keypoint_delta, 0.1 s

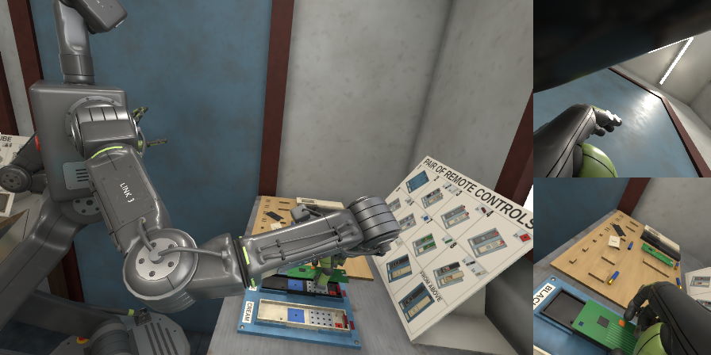R 131 374 471, -16 99 3, 8 -2 100, 22, tips 17 21 107, 17 72 108, 6 43 69, -10 41 61, -21 40 55. L -367 172 927, 82 -49 29, 50 86 6, 96, tips 15 12 123, 21 -106 124, 4 -106 125, -13 -107 122, -28 -104 102. Base. Camera 435, 3 33 94, 100 -8 0

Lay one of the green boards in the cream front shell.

R486516452500499514498500485t500502499i500497499m500500501r500500500l500500500 L500500500500500500500500500t500500500i500500500m500500500r500500500 B500500500
